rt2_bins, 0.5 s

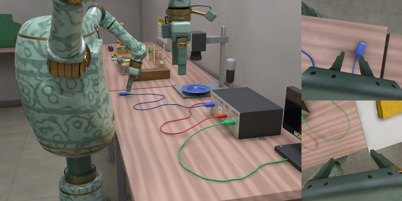R 350 -322 370, 0 0 -100, 0 -100 0, 110. L 205 558 48, -31 -2 -95, -2 100 -1, 44. Base. Camera 213 -1271 591, 6 95 -32, 100 -7 -2

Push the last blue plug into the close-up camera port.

0 128 128 128 128 128 128 0 115 146 126 129 128 103 154 128 128 128
